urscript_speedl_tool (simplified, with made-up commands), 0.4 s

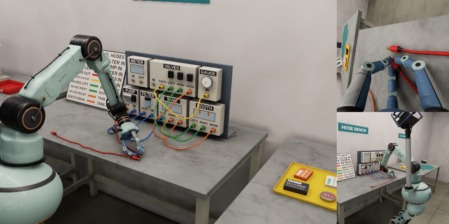R -128 732 1455, 42 61 -67, -33 79 52, 11, tips 0 -12 147, 13 5 146, -13 5 147. Base. Camera 748, 0 35 94, 100 -1 0

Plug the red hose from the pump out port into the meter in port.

speedl(in_tool([0.000, -0.017, -0.016, 0.00, 0.00, 0.00]), a=5)
rq_move(255)
set_thumb([0.000, 0.000, 0.000])
set_index([0.000, 0.000, 0.000])
set_middle([0.000, 0.000, 0.000])
set_base([0.000, 0.000, 0.000])
